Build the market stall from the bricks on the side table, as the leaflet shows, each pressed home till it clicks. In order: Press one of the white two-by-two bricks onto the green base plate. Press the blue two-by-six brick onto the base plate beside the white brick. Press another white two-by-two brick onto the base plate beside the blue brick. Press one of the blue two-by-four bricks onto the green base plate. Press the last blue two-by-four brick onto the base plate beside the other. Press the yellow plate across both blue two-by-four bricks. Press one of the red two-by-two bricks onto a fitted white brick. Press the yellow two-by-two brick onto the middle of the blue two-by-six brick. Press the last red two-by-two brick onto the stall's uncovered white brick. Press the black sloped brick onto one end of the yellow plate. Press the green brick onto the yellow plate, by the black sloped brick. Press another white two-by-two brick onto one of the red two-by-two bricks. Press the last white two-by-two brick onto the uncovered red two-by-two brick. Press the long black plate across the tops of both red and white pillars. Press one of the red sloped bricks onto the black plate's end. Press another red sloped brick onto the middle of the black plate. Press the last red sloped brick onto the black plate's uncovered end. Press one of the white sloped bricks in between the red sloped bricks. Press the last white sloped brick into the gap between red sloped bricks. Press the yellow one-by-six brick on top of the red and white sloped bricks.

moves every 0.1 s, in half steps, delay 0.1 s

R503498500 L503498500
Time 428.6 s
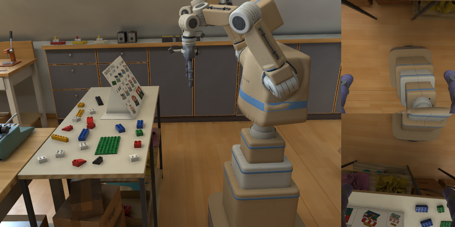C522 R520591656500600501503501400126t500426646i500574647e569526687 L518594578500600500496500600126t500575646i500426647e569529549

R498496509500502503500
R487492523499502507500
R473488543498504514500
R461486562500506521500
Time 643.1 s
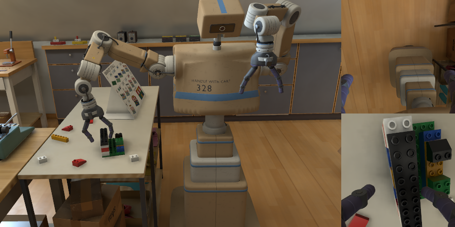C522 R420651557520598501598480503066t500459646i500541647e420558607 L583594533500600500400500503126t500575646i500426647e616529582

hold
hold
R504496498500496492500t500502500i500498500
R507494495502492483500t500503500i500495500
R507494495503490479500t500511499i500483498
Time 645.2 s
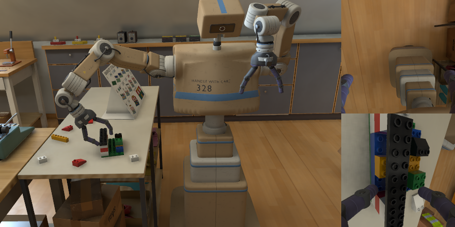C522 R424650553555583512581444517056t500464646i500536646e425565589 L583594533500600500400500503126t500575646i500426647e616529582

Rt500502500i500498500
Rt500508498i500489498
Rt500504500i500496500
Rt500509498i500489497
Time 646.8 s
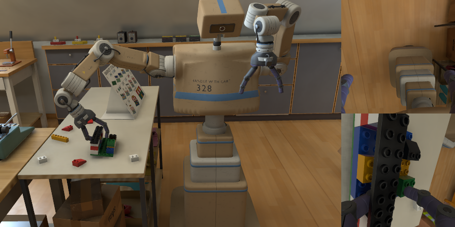C522 R423650553555583511581444516023t500478647i500517646e425565589 L583594533500600500400500503126t500575646i500426647e616529582

Rt500499500
Rt500502499
Rt500494498i500509500
R500498503t500481498i500520500
R499498501t500479498
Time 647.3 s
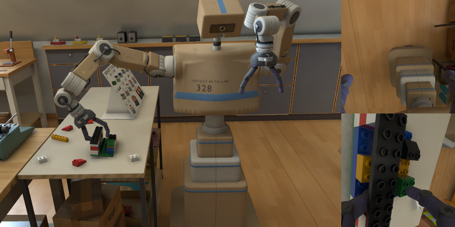C522 R423650553555583511581444516031t500473647i500520646e425565589 L583594533500600500400500503126t500575646i500426647e616529582

R496498502t500484498
R494500500
R493500502
R494500500
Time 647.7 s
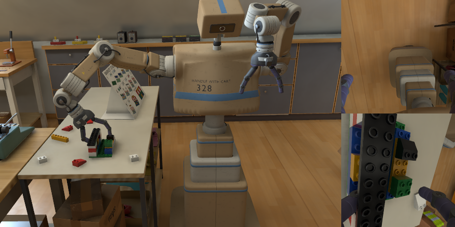C522 R422650553555583511581444516064t500457644i500538646e425566588 L583594533500600500400500503126t500575646i500426647e616529582

R494498500t500494501
R494498500t500495501
R493496502
R494496500t500496501
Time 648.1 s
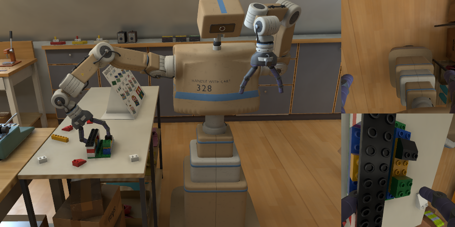C522 R421651553555582511581443516064t500457645i500538646e425567587 L583594533500600500400500503126t500575646i500426647e616529582

R496498502t500496502
R496498502t500497502
R494496500
R496496502t500496501
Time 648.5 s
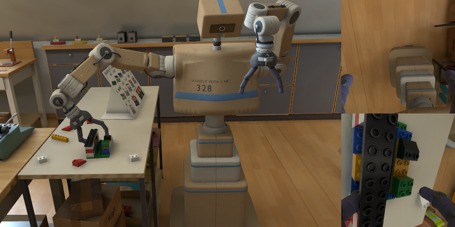C522 R419651552555583511581444516062t500459646i500538646e425568586 L583594533500600500400500503126t500575646i500426647e616529582

hold
hold
R499494501
R496492502
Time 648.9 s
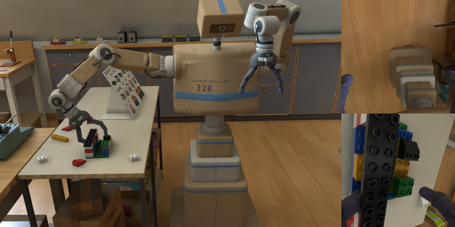C522 R418651552555583511581444516062t500460646i500538646e425569586 L583594533500600500400500503126t500575646i500426647e616529582

R496492502
R496490502
R490488502t500497500
R487488502
